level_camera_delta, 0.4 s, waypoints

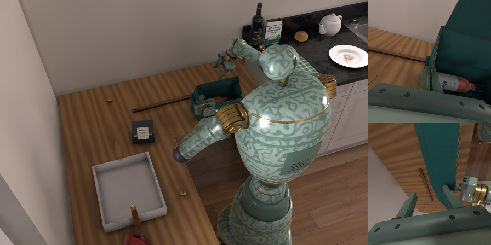R 159 1187 1542, -42 89 17, 30 31 -90, 65. L 51 1343 1479, -31 31 90, 94 -1 33, 2. Base. Camera 1467, -2 72 70, 100 2 0

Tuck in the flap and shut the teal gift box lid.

R502567488501500499501 L502503500497501499498
